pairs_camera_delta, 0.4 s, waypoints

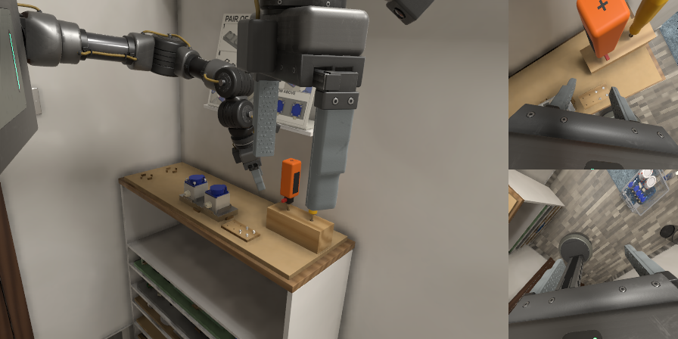R 29 -5 310, -5 93 35, 32 35 -88, 110. L 15 27 1020, 29 81 52, 8 52 -85, 62. Base. Camera 570, 5 -93 -35

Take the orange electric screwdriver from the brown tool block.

R: position x=-1 y=+0 z=+0 | L: position x=+51 y=+5 z=-8 rotation rx=-5.5 ry=-18.4 rz=-19.6 | base forward=+0 left=+0 turn_left=+0.0
